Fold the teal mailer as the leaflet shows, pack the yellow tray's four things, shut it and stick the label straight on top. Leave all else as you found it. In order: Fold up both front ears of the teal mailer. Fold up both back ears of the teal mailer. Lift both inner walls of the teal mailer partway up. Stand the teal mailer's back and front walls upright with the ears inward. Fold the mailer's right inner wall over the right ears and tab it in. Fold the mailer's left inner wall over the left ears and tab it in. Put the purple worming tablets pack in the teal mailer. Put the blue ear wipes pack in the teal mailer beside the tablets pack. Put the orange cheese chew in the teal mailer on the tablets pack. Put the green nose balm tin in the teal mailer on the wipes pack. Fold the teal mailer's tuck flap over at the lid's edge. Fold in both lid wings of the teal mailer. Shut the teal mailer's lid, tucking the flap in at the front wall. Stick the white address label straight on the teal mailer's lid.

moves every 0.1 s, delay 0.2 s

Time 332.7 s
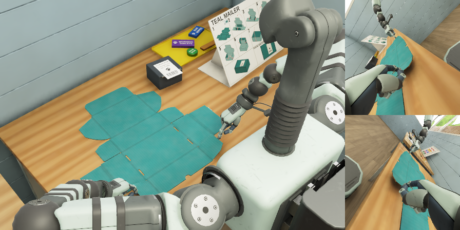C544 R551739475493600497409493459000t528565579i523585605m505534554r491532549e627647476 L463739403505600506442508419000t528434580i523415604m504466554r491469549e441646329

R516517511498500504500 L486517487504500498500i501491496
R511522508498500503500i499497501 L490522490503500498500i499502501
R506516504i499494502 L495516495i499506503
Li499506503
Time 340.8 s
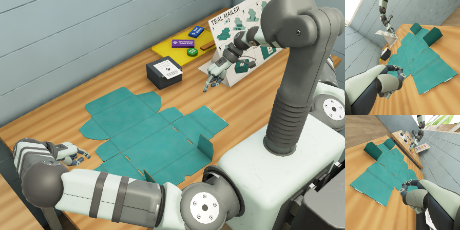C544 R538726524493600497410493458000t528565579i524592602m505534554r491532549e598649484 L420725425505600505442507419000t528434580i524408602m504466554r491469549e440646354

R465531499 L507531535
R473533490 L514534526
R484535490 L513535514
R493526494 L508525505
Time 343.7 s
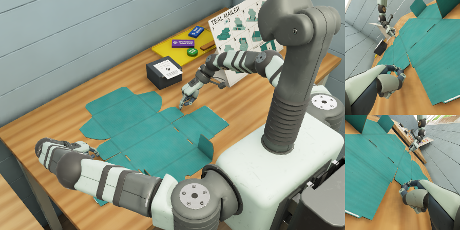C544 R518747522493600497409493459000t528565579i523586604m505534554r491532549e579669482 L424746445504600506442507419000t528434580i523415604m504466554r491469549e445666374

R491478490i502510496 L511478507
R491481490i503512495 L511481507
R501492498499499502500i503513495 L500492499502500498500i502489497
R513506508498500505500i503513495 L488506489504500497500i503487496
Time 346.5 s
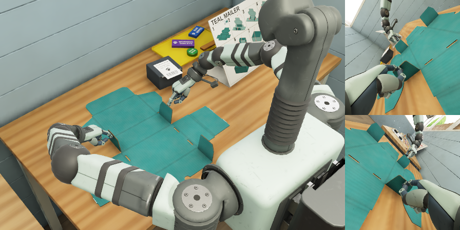C544 R505738510490599496409489460000t528565579i524592602m505534554r491532549e580660483 L438737456507599509441511420000t528434580i524409602m504466554r491469549e446659376

R482513483500500499500 L521513514
R485516486 L517517511
R489519489 L512519508
R493521493 L509521505
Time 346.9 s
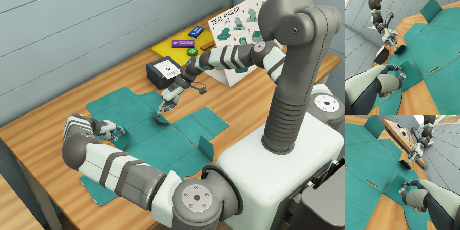C544 R496743503493600497409493460000t528565579i524592602m505534554r491532549e573662481 L446742463504600506441507419000t528434580i525407602m504466554r491469549e449660383

R498505496501500499500i501501500 L504504502
R503473501501500497500 L498472498498500502500
R511451506502500496500 L491452491497500503500
R519450510502500496500i500499500 L486451483497500503500i499500500
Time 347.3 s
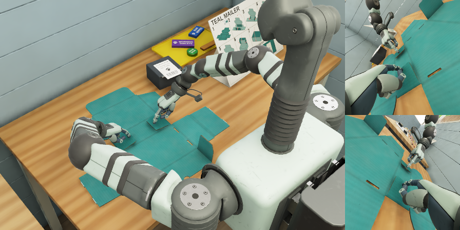C544 R495743502495600497409494460000t528565579i525594602m505534554r491532549e571662480 L448742464503600504441506419000t528434580i525407602m504466554r491469549e450660385

R531465514i499499500 L479465472i499501500
R543481517500500500500i499499500 L474481462
R551494517499499502500 L472494453500500499500
R554502514499499502500 L475501449501500498500
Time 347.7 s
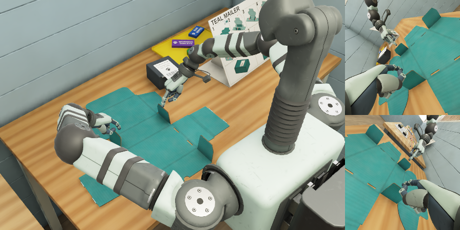C544 R507728508498600499408498460000t528565579i524593602m505534554r491532549e581649482 L439727453501600502441502419000t528434580i524408602m504466554r491469549e446647375

R556507511499500502500e540504503 L478507447502500498500e487504460
R556510507e539506501 L480511447502500499500e489507461
R555512506500500502500 L482512447502500499500
R555513506500500502500 L482513447501500499500
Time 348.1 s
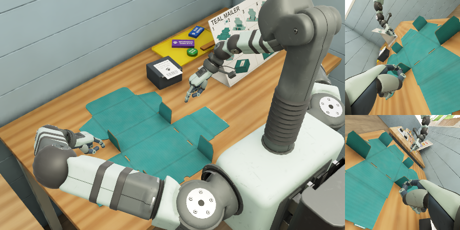C544 R531730513495600497409494460000t528565579i524592602m505534554r491532549e600649484 L429730431503600505441505419000t528434580i524408602m504466554r491469549e441647357

R554517506499500501500 L482517448
R549521507 L483521453
R539526506 L486525463500500500500
R521528503 L492528479
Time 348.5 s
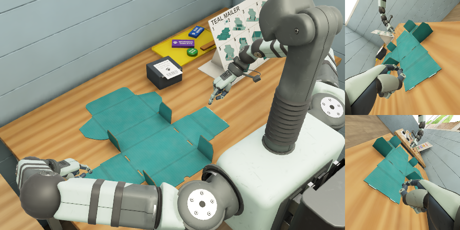C544 R556739517493600497409492460000t528565579i524592602m505534554r491532549e612652482 L421738407504600506442507419000t528434580i524408602m504466554r491469549e439649343

R509522501 L497523491
R502511500 L500511498
hold
hold
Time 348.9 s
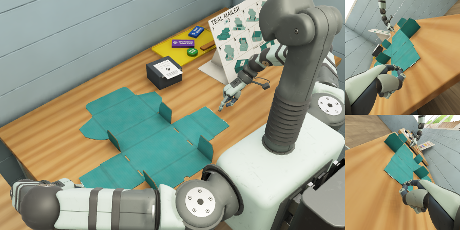C544 R560747517494600497409493460000t528565579i524592602m505534554r491532549e613657483 L419746404504600506441507419000t528434580i524408602m504466554r491469549e438655343

hold
hold
hold
hold
R500499500
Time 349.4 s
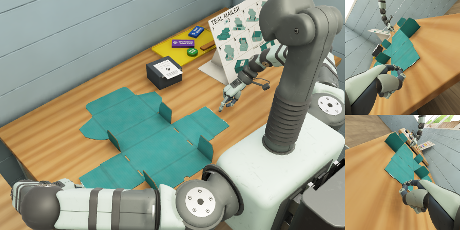C544 R560747517494600497409493460000t528565579i524592602m505534554r491532549e613657483 L419746404504600506441507419000t528434580i524408602m504466554r491469549e438655343

hold
hold
hold
R501503496500501500500 L499504500500501499500
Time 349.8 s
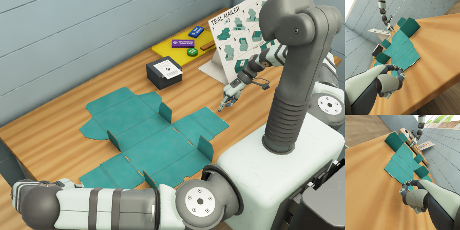C544 R559747518494600497409493460000t528565579i524592602m505534554r491532549e612657483 L419746404504600506441507419000t528434580i524408602m504466554r491469549e438655343

R501507494 L497508501
R501510495 L499511501500501500500
R500510498 L501510501
R498506497 L503506501
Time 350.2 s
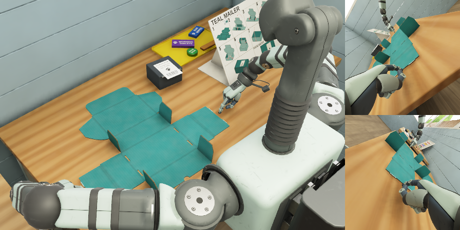C544 R560750516494600497408493460000t528565579i524592602m505534554r491532549e613658483 L419750405505600505440507420000t528434580i524408602m504466554r491469549e438657345

R496502495 L506501503
R494502493 L508501504i500501501
R493501494 L507500505
R496498495501500499500 L505497503
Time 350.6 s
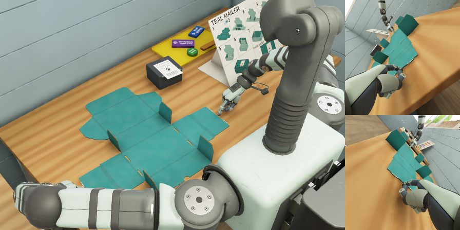C544 R558751515493600497408492461000t528565579i524591602m505534554r491532549e612659483 L420750406505600506440507420000t528434580i523409602m504466554r491469549e438658346

R497493496 L504492502i501497499
R497485496 L503484501i502496499
R497477496 L504477501
R496472494i502506498 L507472503i502493498
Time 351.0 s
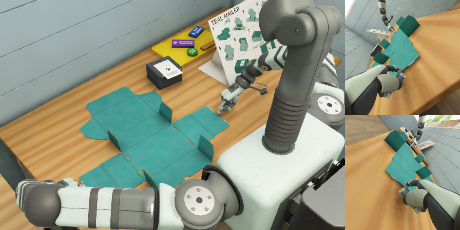C544 R557747514493600497408493461000t528565579i523586604m505534554r491532549e613656482 L421746407504600506441507420000t528434580i523415604m504466554r491469549e438655345

R493470493e506485497 L509470505i501492497e502484493
R490470491i502507498 L511470507i501490497
R489473490i502509497 L512474508i501489496
R493483492i502510497 L509483506i502489496
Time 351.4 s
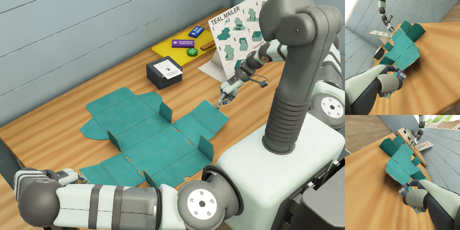C544 R554736512493600497408493461000t528565579i523586604m505534554r491532549e617650481 L424735409504600506441507420000t528434580i523415604m504466554r491469549e439648341

R497494496 Li502490496
R499499498i502509496 Li502491496
Ri501508496 Li501491495
Ri501508496 Li501491496
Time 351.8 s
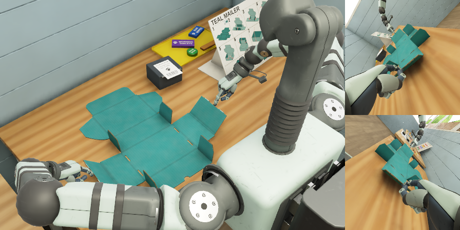C544 R552732510493600497408493461000t528565579i525592602m505534554r491532549e617647480 L426731410505600506440507420000t528434580i525407602m504466554r491469549e440646341

R499498498 L502498500i500494497
R494490493i500506498 L508490505i500495497
R488480488 L515480510i500498499
R484476485 L520476513i500499500
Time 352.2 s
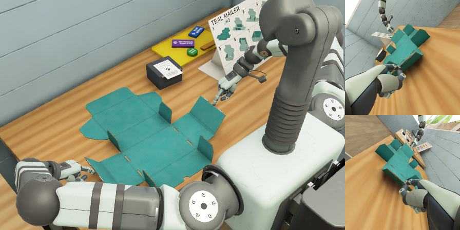C544 R551731509493600497408493461000t528565579i525596600m505534554r491532549e617646480 L427730411505600506440507420000t528434580i525402599m504466554r491469549e440645341

R482478483 L521478514i500501501
R480482482 L522482515i500500499
R481485484i500501499 L520486515i500502500
R493488497 L503488506
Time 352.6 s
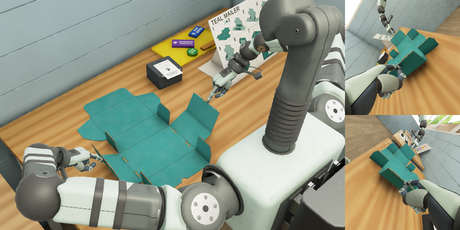C544 R543722503493600497408492461000t528565579i525598600m505534554r491532549e617642479 L436721417505600506440507420000t528434580i524404600m504466554r491469549e441639341

R507489513i500500499 L485490496i500499499
R499491523501500499500i500500499 L478491506i500499500
R479493526i500498500 L480492526499500501500
R461496522500500498500i500499500 L487496543498500501500i500500501
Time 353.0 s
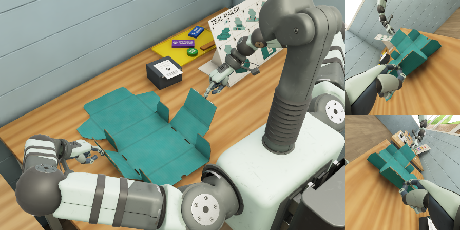C544 R542717507494600498408493461000t528565579i525596600m505534554r491532549e615639479 L432716420505600506440507420000t528434580i524404600m504466554r491469549e442638343

R452501516500500498500 L496500551498500502500i500501501
R448505503501500498500i500499500 L510504551498500502500i500502501
R450508491502500498500 L521508548499500502500i500502501
R452510484502500498500i500499501 L527511544499500502500
